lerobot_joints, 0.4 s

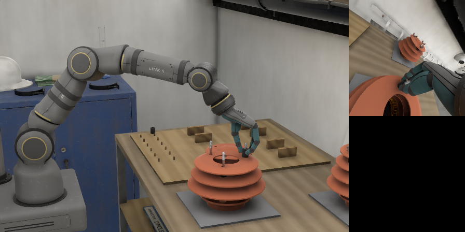R joints 6 29 -29 74 18 44 -6, 572 -240 150, 0 0 -100, 87 -49 0, 8, tips 13 32 105, 18 54 107, 2 50 106. Torso joints 472. Base. Camera 40 -1457 628, 26 92 -28, 96 -28 -1
{"j1.pos": 5.7, "j2.pos": 29.2, "j3.pos": -29.0, "j4.pos": 73.9, "j5.pos": 17.6, "j6.pos": 43.5, "j7.pos": -6.1, "grip.pos": 9, "thumb_x.pos": 12.9, "thumb_y.pos": 31.6, "thumb_z.pos": 104.7, "index_x.pos": 18.1, "index_y.pos": 53.9, "index_z.pos": 107.3, "middle_x.pos": 2.3, "middle_y.pos": 49.8, "middle_z.pos": 106.3, "t1.pos": 472.4, "forward.pos": 0.0, "left.pos": 0.0, "turn_left.pos": 0.0}

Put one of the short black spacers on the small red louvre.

{"j1.pos": 5.7, "j2.pos": 29.1, "j3.pos": -29.0, "j4.pos": 73.7, "j5.pos": 17.5, "j6.pos": 43.8, "j7.pos": -6.1, "grip.pos": 14, "thumb_x.pos": 12.6, "thumb_y.pos": 28.8, "thumb_z.pos": 105.2, "index_x.pos": 18.1, "index_y.pos": 55.0, "index_z.pos": 107.4, "middle_x.pos": 2.4, "middle_y.pos": 51.1, "middle_z.pos": 106.4, "t1.pos": 472.4, "forward.pos": 0.0, "left.pos": 0.0, "turn_left.pos": 0.0}
